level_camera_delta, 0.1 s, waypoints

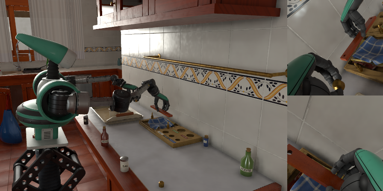R 109 469 1547, -4 100 9, 88 -1 48, 24, tips 16 31 123, 21 70 125, 4 70 125, -13 70 122, -27 68 109. L -59 437 1692, 31 95 -5, -94 31 14, 12, tips 16 -36 123, 24 -64 125, 5 -61 124, -10 -43 56, -22 -42 51. Base. Camera 591, 0 23 97, 100 1 0

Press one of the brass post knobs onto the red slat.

R495515493500501500486t502531486i499480494m500491497r501496499l500501500 L500500500500500500488t503478491i498515494m500508497r500500500l500500500 B500500500
